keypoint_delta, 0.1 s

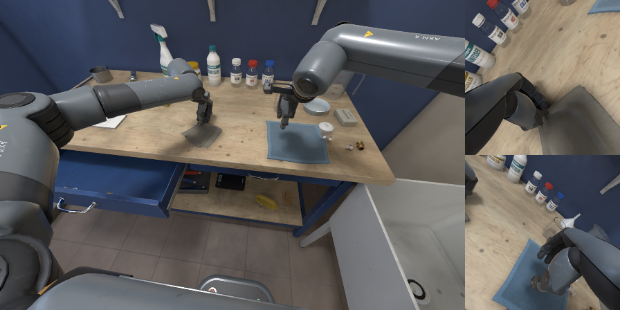R 162 338 443, 0 100 0, 13 0 99, 35, tips 17 21 123, 26 72 125, 6 72 125, -15 72 121. L -121 446 573, -14 97 -19, -43 -23 -87, 0, tips 17 -43 122, 24 -58 125, 6 -57 124, -13 -52 121. Camera 626, 0 76 65, 100 0 0

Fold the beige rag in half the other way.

R500500500501500504500500495t500501500i500499500m500499500r500500500 L481500499511500492510501503t501493498i499507497m500502499r500500500
